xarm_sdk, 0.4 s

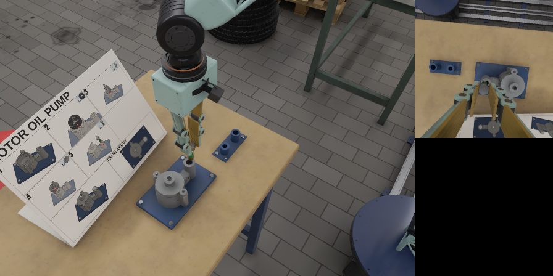R 547 -701 152, -1 1 -100, 100 -3 -1, 24. Camera 978 -331 862, -51 -37 -77, -60 80 0
arm.set_servo_cartesian([546.9, -701.1, 151.6, -179.5, -0.4, 88.3])
arm.set_gripper_position(116)

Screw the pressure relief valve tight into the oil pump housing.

arm.set_servo_cartesian([553.3, -702.5, 145.8, -179.9, 0.0, 90.5])
arm.set_gripper_position(0)
